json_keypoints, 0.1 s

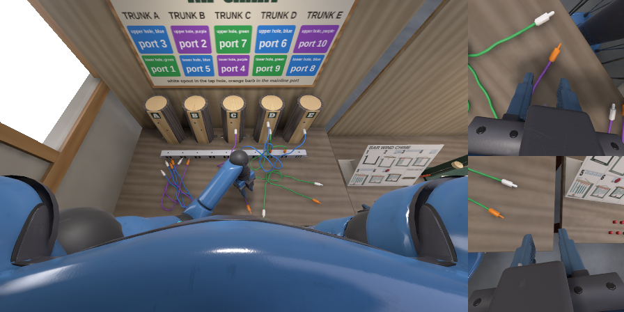R 209 -549 1093, 50 -22 -84, 20 -91 36, 36. L 302 -64 982, -32 -20 -93, -66 74 7, 36. Base. Head 0 62. Camera 94 0 1738, 47 0 -88, 0 -100 0
{"right": {"points": [149.3, -523.4, 1193.4, 203.6, -524.1, 1082.8, 214.7, -574.8, 1102.5]}, "left": {"points": [340.3, -40.1, 1093.0, 283.5, -42.9, 983.7, 320.9, -84.8, 979.8]}, "base": [0.0, 0.0, 0.000], "head": [0.000, 1.081]}

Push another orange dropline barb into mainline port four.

{"right": {"points": [149.5, -523.3, 1193.4, 203.7, -524.1, 1082.8, 214.8, -574.7, 1102.5]}, "left": {"points": [328.2, -43.3, 1077.5, 266.9, -43.7, 970.6, 295.0, -92.3, 969.4]}}
